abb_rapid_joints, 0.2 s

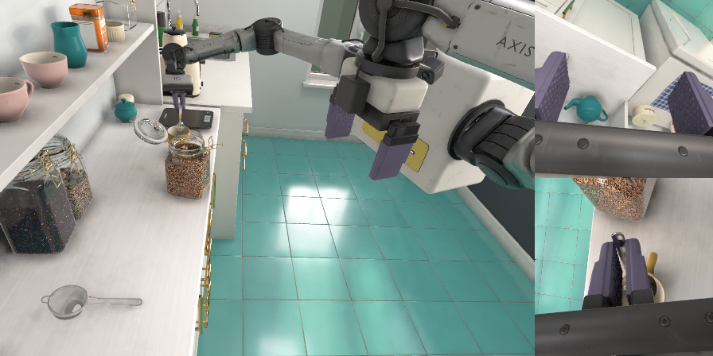R joints 90 75 -106 74 -38 77 -99, 490 -509 204, 7 72 -70, 100 -9 0, 8. L joints 131 51 -101 118 123 -97 67, 391 221 465, 0 0 -100, 0 100 0, 94. Torso joints 537. Base. Camera 677 516 673, -38 -72 -58, -91 39 11
T_ROB_R: MoveAbsJ [90.1,75.2,-105.9,73.5,-38.1,77.3,-98.8], vmax, fine, tool0;
T_ROB_R: g_MoveTo 8.1;
T_ROB_L: MoveAbsJ [131.5,50.9,-101.3,118.1,122.7,-96.7,66.6], vmax, fine, tool0;
T_ROB_L: g_MoveTo 94.0;
Set_torso [537.2];
Set_base [0.0,0.0,0.0];

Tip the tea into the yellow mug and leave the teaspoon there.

T_ROB_R: MoveAbsJ [95.5,76.1,-105.5,79.9,-47.6,76.8,-89.3], vmax, fine, tool0;
T_ROB_R: g_MoveTo 0.0;
